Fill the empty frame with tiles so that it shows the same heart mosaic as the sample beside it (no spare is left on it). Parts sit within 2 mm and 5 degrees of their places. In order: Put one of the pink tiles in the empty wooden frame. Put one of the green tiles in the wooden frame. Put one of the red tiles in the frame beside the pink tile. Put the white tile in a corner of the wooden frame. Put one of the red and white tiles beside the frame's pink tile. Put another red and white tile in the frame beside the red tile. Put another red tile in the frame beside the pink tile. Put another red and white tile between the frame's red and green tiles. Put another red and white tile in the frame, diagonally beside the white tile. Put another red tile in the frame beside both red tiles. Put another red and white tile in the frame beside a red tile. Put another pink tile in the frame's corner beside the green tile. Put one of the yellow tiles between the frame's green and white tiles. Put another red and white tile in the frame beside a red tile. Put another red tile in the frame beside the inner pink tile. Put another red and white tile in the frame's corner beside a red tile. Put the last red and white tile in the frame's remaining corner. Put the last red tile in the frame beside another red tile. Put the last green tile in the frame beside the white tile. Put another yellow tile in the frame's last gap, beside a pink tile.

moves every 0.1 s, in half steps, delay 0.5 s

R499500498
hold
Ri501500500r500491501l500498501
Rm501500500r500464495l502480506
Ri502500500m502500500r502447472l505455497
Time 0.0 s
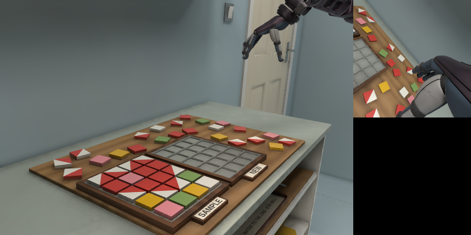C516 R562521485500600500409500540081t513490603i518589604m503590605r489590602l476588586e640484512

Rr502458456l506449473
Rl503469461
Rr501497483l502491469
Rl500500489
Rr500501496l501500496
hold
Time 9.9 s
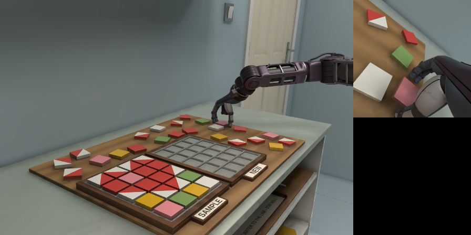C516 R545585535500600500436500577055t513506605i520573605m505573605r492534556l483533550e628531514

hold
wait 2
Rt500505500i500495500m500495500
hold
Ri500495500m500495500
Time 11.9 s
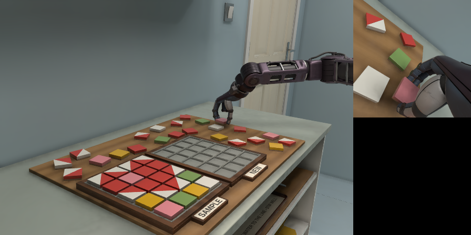C516 R545580535500600500435500576036t513514604i520562605m505563605r492534553l482533548e628530514

R457498403500490500500r500500498l500501498e441484495
R456498401500492500500e436472493
R457498403500492500500t501513498r500500498l500501498
R457498403500490500500
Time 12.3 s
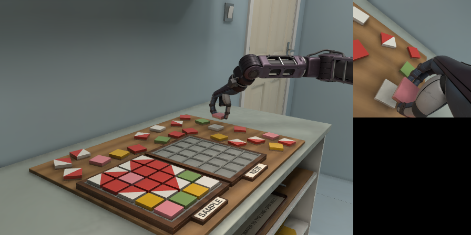C516 R539575521499600500433499574036t513514605i520562605m505562605r492534551l482533546e622530514

R458500402500490500500
R457500405500492500500r500501499l500501499
R457500403500492500500
R457498403500490500500e415398449
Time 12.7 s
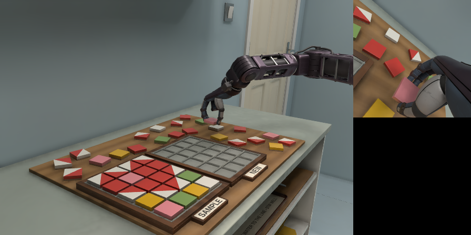C516 R529574501499600500428499569036t513514605i520562605m505562605r492534549l482534544e609526512

R460500406500490500500e414362430
R464500415500494500500r499501499e424412430
R470506424499494498500e440478447
R476508443500494500500e459504465
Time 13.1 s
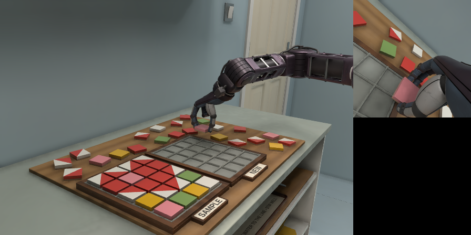C516 R520575481499600500424499565036t513514605i520562605m505562605r492534548l482535543e593525507

R485504465
hold
hold
hold
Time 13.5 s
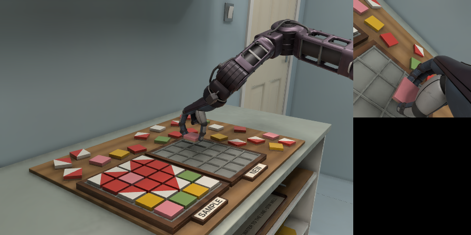C516 R512575463500600501420500560036t513514605i520562605m505562605r491535547l482535543e577507494

hold
hold
R501514497499500498500
R499530498t501510499i500495499m500495499r500501500
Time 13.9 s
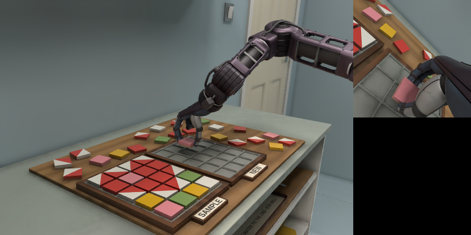C516 R510576459499600501419499559036t513514605i520562605m505562605r491535547l482535543e574508491

R499528498t500503500i500498500m500498500r500501500
R499514498t500499500i500501500m500501500r500499500
R501504497t500497500i500504500m500503500r500499500
Rt500496500i500505500m500505500
Rt500494500i500507500m500507500r500499503l500499503
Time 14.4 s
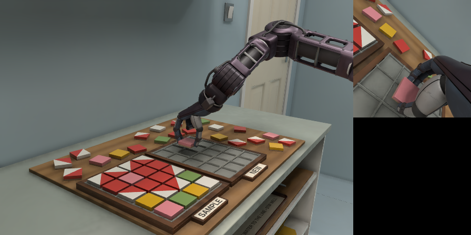C516 R510578459500600500419500559036t513514605i520562605m505562605r491535547l482535543e574510491

Rt500497500
Rr500499506l501498505
R501492497l500499502
R501478497r500500502l500500501
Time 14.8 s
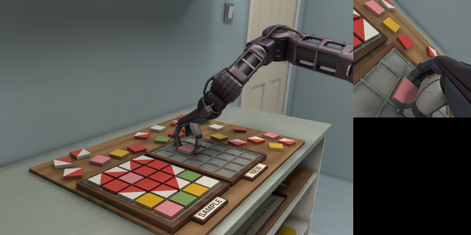C516 R510581459500600500419500559041t513511605i520565605m505564605r491535547l482535543e573511491

R495468509500496500500r500500502l500500501
R484470524500490500500
R466478547500482500500r500500502e520492517
R451490569500474500500l500500501e521502519
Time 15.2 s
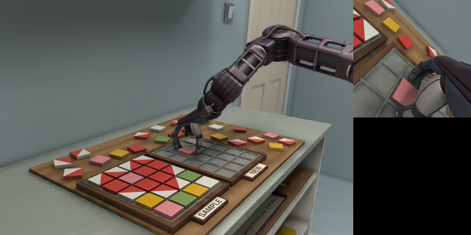C516 R510581459500600500419500559050t513507605i520570605m505570605r491534552l482533547e573511491

R442502583500468500500e517516519
R441514586500468500500l501500501e508528514
R448518577501472502500e498528505
R463518555501478502500
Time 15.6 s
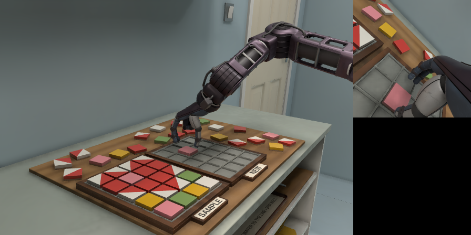C516 R508576463500600500416500555051t513507605i520571605m505571605r492534554l482533548e576509493

R477510532501486502500l500500501
R489504511
R498500501
hold
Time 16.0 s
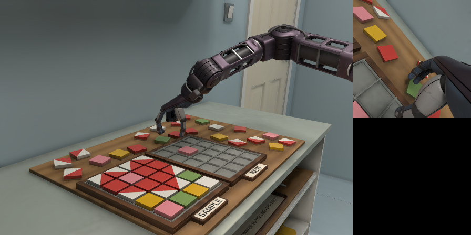C516 R496577480501600499407501536051t513508605i520571605m505571605r492534555l482533549e578513496

hold
R504516498
R506530498t500505500i500498500m500497500
R504530498t500504500i500495500m500495500
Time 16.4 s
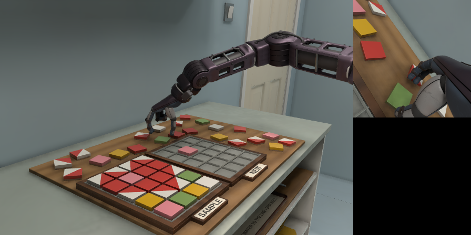C516 R492579486500600500404500528051t513508605i520571605m505571605r492534555l482533550e577515495

R502520499t500504500m500495500
R501510497t500504500i500495500m500495500
Rt500504500i500495500m500495500
Rt500504500i500495500m500495500
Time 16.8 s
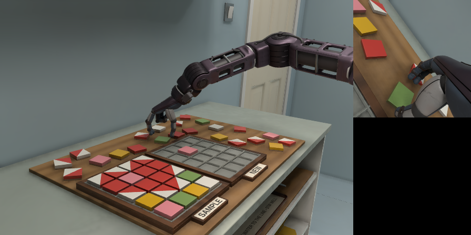C516 R492582486500600500404500528049t513508605i520570605m505570605r492534555l482533550e577517496

Rt500500499i500499500m500499500
Rt500505499i500498499m500498499
R501488497t501511498i499496499m500496498r500500498l500500498
R501470497t501513498i499495499m500495498
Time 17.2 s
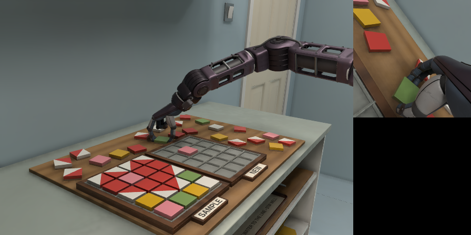C516 R492585486500600500404500528038t513513605i520564605m505564606r492534555l482533550e577519496

R507456491501496502500r500500497l501500498
R518454481502484499500t501512498i500494499m500494499l501501498
R530462468502472499500r500500498
R543476453500464500500r500500498l500500498e533480521
